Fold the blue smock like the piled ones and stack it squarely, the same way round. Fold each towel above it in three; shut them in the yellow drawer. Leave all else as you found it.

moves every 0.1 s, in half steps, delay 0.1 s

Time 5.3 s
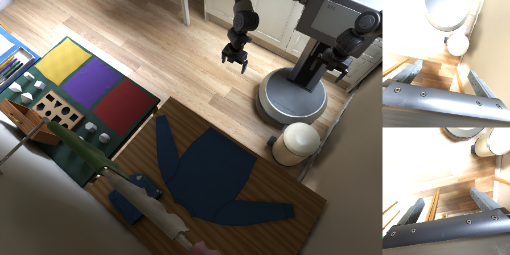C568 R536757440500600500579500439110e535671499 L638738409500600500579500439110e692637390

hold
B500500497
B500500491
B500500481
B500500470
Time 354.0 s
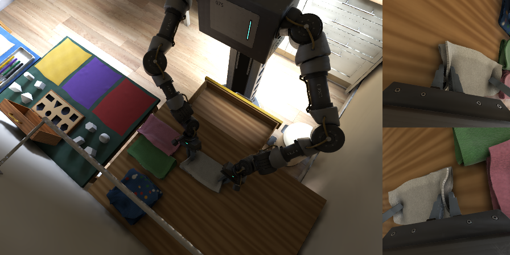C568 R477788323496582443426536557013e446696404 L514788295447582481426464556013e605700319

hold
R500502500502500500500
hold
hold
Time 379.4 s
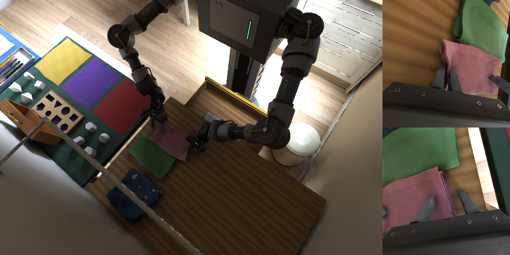C568 R430788365484587453422518560058e406695441 L473787335446582482426464557010e556693321

R502502498500500498492
R509502493497500496500
R511502491
R507502495497500496493
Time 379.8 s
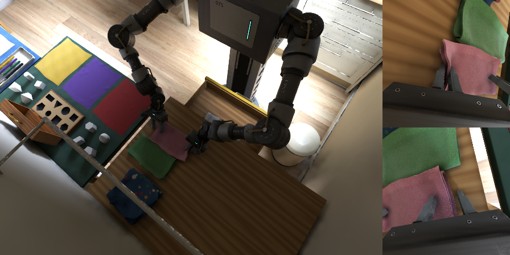C568 R431788365485586452422520560051e406696441 L473787335446582482426464557010e556693321

hold
hold
R500502498500498500500
hold
hold
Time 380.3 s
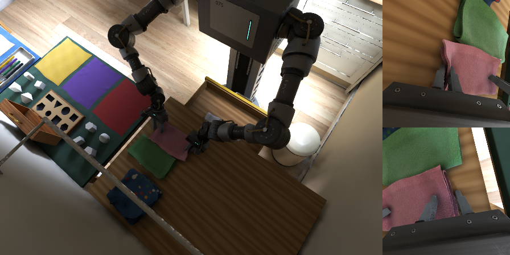C568 R432788364486586451422521559044e406696442 L473787335446582482426464557010e556693321

R505502495497500496492e498498502
R509502491493500491500
hold
hold
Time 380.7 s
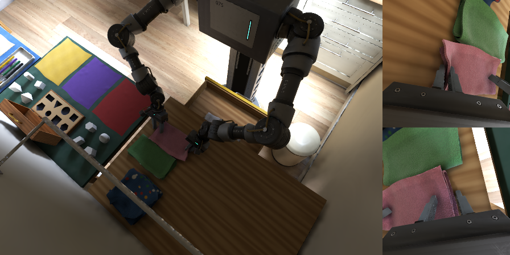C568 R432788364488586450423523559043e406696442 L473787335446582482426464557010e556693321

R503502494498500498495
hold
hold
R498502500
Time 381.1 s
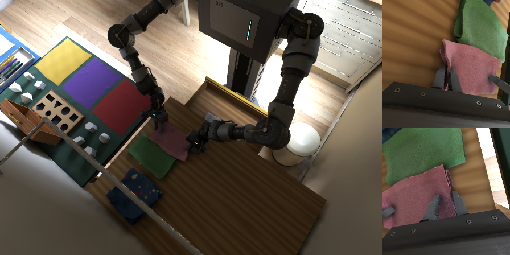C568 R433788363490585449423526558031e406696442 L473787335446582482426464557010e556693321

hold
hold
R502502496497500494492
R507502493491500489500
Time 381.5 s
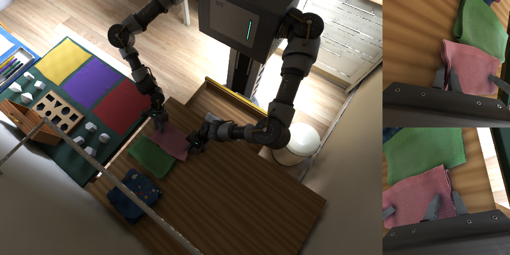C568 R433788363490585448423526558031e406696443 L473787335446582482426464557010e556693321

hold
R502502498497500496497
R500502498
hold
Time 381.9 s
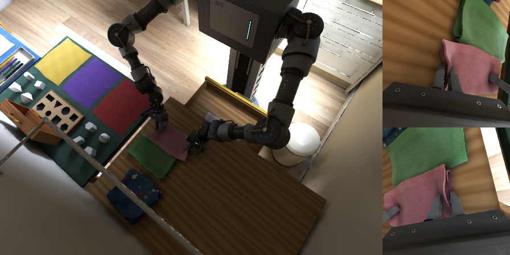C568 R434788363494583445425533557020e405697445 L473787335446582482426464557010e556693321

hold
R500502500
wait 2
R502502498498500500492
R502502498498500498500
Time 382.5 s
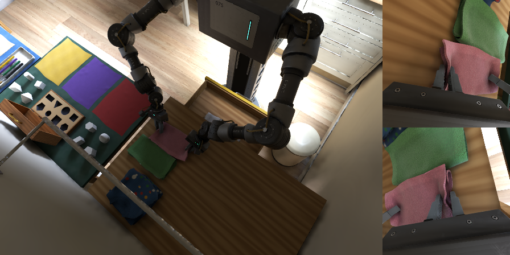C568 R434788362495583445425533557020e405698445 L473787335446582482426464557010e556693321

R504504497499500496500
R502504498499500496493
hold
R500504500
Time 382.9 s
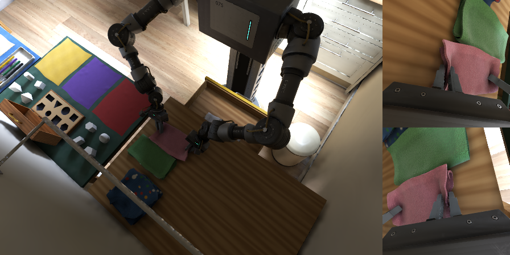C568 R435788362496582444426536557014e405698446 L473787335446582482426464557010e556693321

hold
R500504500500500500494
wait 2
R507486509 L502488502
R514468518 L507474507
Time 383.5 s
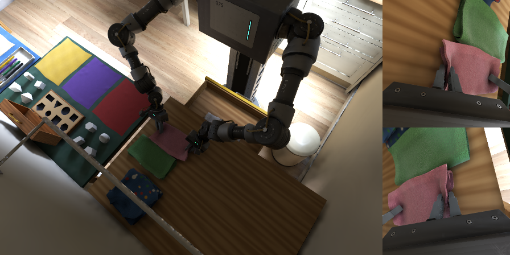C568 R435788362497582443426536556013e405698446 L473787335446582482426464557010e556693321

R522462519500498498500 L517466512
R528464518 L526468515502500500500
R530468516500498498500 L530470516504500500500
R534470516500500496500 L534472516
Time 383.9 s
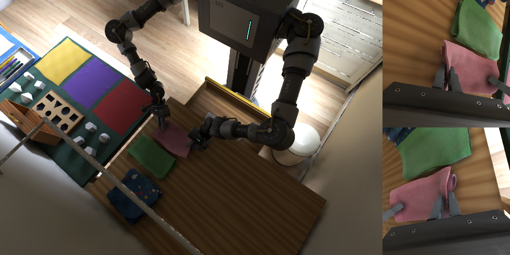C568 R440781366498582443426537556013e403695448 L477781337446582483426463556010e559689319

R548482522502498496500 L550482522504502499500e532482486
R566496533505498495500e508500483 L567494531506502497500e542490485
R578502536507496495500 L578502536506504497500e552498486
R580502536 L580502536506504497500
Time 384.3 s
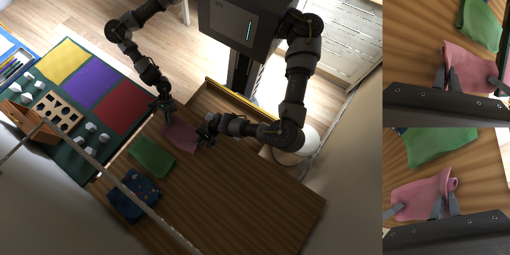C568 R450778371501583445426538556013e403694447 L488778343447584486426462556010e566686316

R580502536504496497500 L578502536506504497500
R578502538505498495500 L578504536507502495500
R576500536507498495500 L578504538506502497500
R578502536507496495500 L578502536506502497500
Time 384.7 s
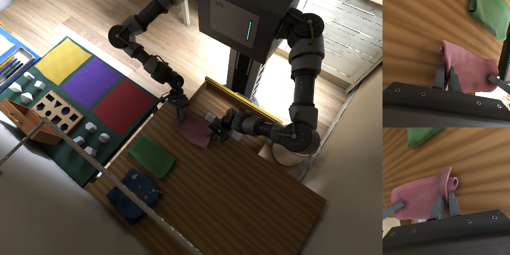C568 R466778378505585447427539556013e406697442 L503778350449585491426462556010e577687314

R578502536507496495500 L578502534506504497500e559504499
R580502536505496495500 L578502536506504497500e562506502
R578502536505498495500 L576502538506504497500e578520508
R576504538507498495500 L576504536506502497500e587528515
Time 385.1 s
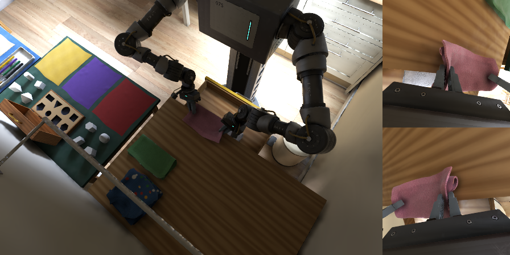C568 R482779386509587451427539555013e413701435 L519779357450587496427461556010e590689314

R572510537506496497500 L574512535507502495500e580530518
R568520537506496497500 L568520537507504495500e568528521
R566528538506496497500 L566526538507504495500e564528522
R564528538507498495500 L564528538504504497500e564526524
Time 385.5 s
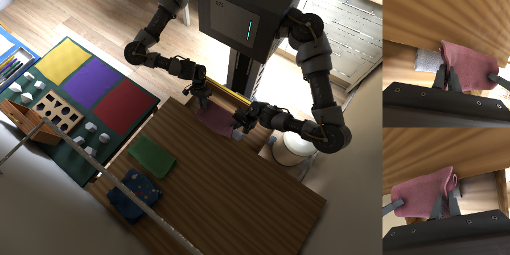C568 R497782393513588455427539556013e423705426 L534782365453588501427461556010e606694317

R564526538507496495500 L564528538504504497500e563524526
R562528536507496495500 L562528536504504497500
R549540530e536542504 L549538530504502497500
R531550524504498500500 L533550524502500496500
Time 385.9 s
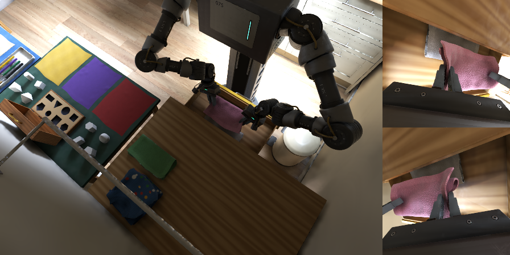C568 R510787401517590459427539555013e433713422 L547788372456590505427461556010e618699322

R520556521 L520556521500500496500
R518552520 L518554518500502496500
R512534514502500498500 L513534512
R503512504
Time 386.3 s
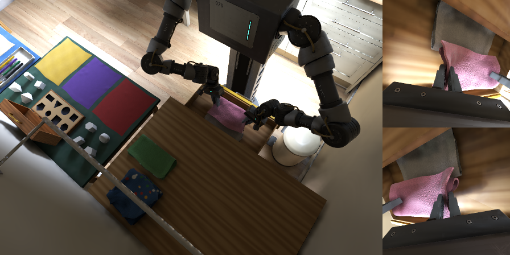C568 R514798405516590461426538556013e436722426 L551798376458591506426463556010e622707327

L502502500
R498500500
hold
hold
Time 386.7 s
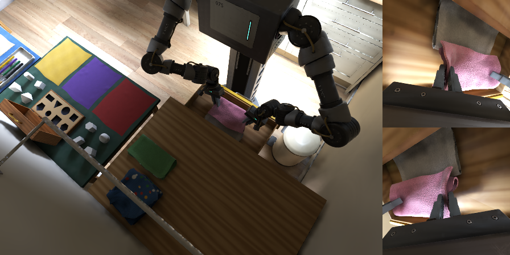C568 R514799405517591461426538556013e436723427 L552799376458591506426462556010e622708328

hold
R502520502 L500520502
R503540504 L501540504
R507548511500500502500 L507548509498500498500
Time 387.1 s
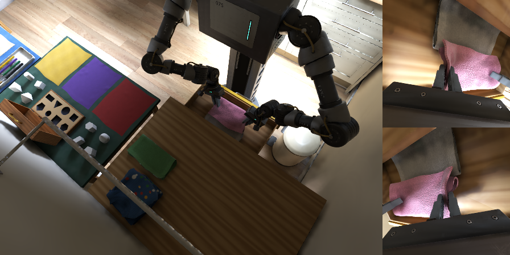C568 R514801405517591461426537556013e436723428 L552802377458591506426462556010e622709328

R510544517502500502500 L514544514
R515538522e520516502 L520538521498500498500
R517532522 L519530523
R510518515 L512518516
